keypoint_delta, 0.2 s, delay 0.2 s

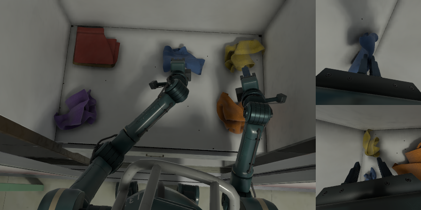R 314 974 371, 10 64 76, 31 71 -63, 50. L 90 1052 454, 10 67 73, -5 -73 68, 8. Base. Camera 1916, 1 96 27, 100 -1 0

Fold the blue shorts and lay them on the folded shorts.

L494479504498482511498479521 B500500500
